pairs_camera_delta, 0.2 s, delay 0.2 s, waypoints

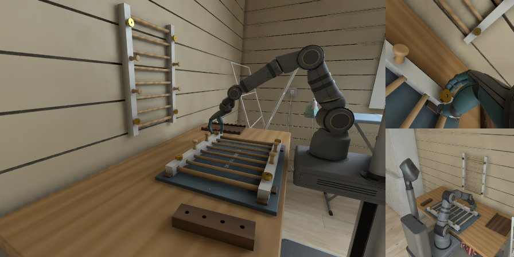R 121 16 962, 10 98 17, -83 -1 56, 36, tips 13 15 104, 20 63 105, 6 64 106. Base. Camera 309, 0 -97 -24

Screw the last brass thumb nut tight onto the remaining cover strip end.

position x=+1 y=+1 z=+0 rotation rx=+1.6 ry=-0.2 rz=+2.4 grip=-13 thumb thumb_x=+0 thumb_y=+7 thumb_z=+0 index index_x=+0 index_y=-6 index_z=+0 middle middle_x=+0 middle_y=-8 middle_z=-1 | base forward=+0 left=+0 turn_left=+0.0
